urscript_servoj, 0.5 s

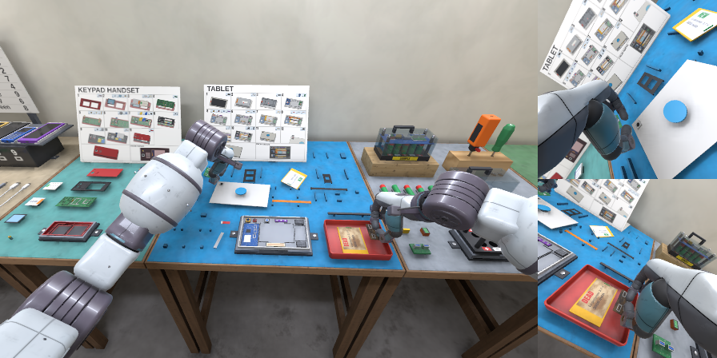R joints 85 66 -66 119 47 -62 57, 695 -278 35, -1 9 -100, 100 3 0, 0, tips 25 44 133, 27 68 135, 9 56 79. L joints 77 22 -33 85 16 -81 9, 923 209 38, 8 32 -95, -98 21 -2, 3, tips 24 -41 133, 27 -75 136, 9 -55 93. Torso joints 392. Base. Camera 237 3 555, 80 3 -60, 4 -100 0
servoj([1.4870, 1.1582, -1.1535, 2.0743, 0.8232, -1.0815, 0.9917]) # right
rq_move(255) # right
set_thumb([0.025, 0.044, 0.133]) # right
set_index([0.027, 0.068, 0.135]) # right
set_middle([0.009, 0.056, 0.079]) # right
servoj([1.3372, 0.3896, -0.5774, 1.4788, 0.2721, -1.4090, 0.1491]) # left
rq_move(249) # left
set_thumb([0.024, -0.041, 0.133]) # left
set_index([0.027, -0.075, 0.136]) # left
set_middle([0.009, -0.055, 0.093]) # left
set_torso([0.392])
set_base([0.000, 0.000, 0.0000])

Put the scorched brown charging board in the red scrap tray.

servoj([1.4851, 1.1602, -1.1516, 2.0745, 0.8278, -1.0751, 0.9931]) # right
set_thumb([0.025, 0.051, 0.130]) # right
set_index([0.028, 0.063, 0.132]) # right
servoj([1.4615, 0.2891, -0.6376, 1.1785, -0.0008, -1.3945, 0.3119]) # left
set_middle([0.008, -0.054, 0.092]) # left
set_base([0.000, 0.000, -0.0004])
